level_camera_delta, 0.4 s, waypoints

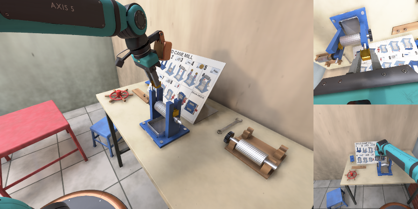R -12 232 529, 31 93 21, -56 0 83, 27. Camera 448, -1 54 84, 100 1 0

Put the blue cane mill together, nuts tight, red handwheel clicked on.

R498522502500500500473
